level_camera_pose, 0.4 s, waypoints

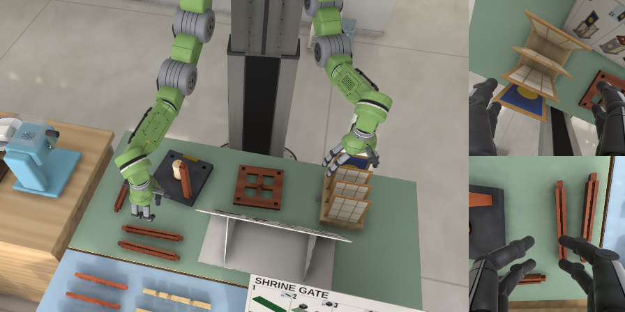R -261 1130 634, 1 100 2, -26 2 -97, 31, tips 18 -23 147, 18 24 146, -18 24 146, -18 -24 147. L 356 1019 724, 0 100 -1, -97 0 -23, 126, tips 18 74 147, 18 -74 147, -18 -74 147, -18 74 147. Base. Camera 2031, 0 80 59, 100 0 0
R435782408501600502474502403031t500500500i500500500m500500500r500500500 L589755431500600499403500477126t500500500i500500500m500500500r500500500 B500500500

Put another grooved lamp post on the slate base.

R431791406500600500475500403031m500500501r500501500
